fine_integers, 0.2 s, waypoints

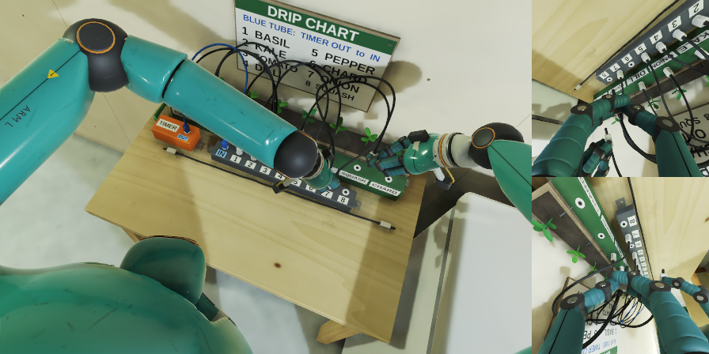R 553 -231 939, 20 56 -80, -95 31 -2, 0, tips 0 -9 144, 12 -2 143, -12 14 147. L 483 -134 915, 46 -21 -86, 63 76 15, 0, tips 0 7 144, 12 5 141, -12 -14 147. Base. Camera 91 -140 1567, 45 15 -88, 38 -92 3
55273,-23129,93927,-15168,20734,4821,0,0,-881,14447,1152,-238,14254,-1151,1379,14734,48332,-13401,91506,9315,24357,-416,0,0,747,14412,1152,453,14097,-1152,-1387,14744,0,0,0

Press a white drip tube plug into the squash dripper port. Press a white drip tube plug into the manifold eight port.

58071,-22951,90758,-14838,19865,4053,0,0,107,13993,1151,-432,14149,-1151,-630,13842,50771,-16807,87967,8758,23229,-22,0,0,-1792,12860,1152,1508,13418,-1151,1966,12844,5,6,0
